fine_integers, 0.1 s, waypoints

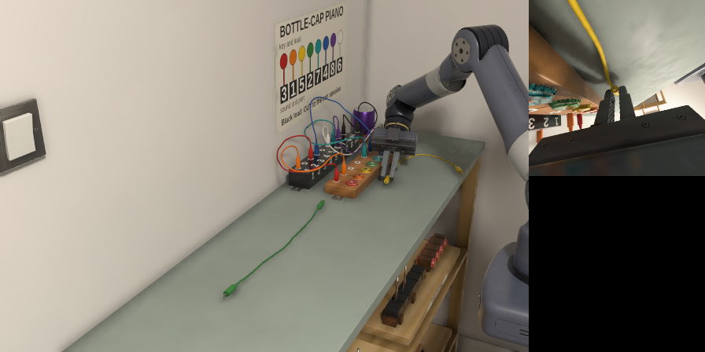R 473 -190 844, -11 74 -66, -99 -16 -1, 11. Base. Camera 30 1211 1467, 46 -80 -40, -87 -49 -2
47255,-19035,84423,-18683,15894,8381,1073,0,0,0

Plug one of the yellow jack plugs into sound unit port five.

47744,-19907,88423,-21162,14659,6321,0,52,-53,7
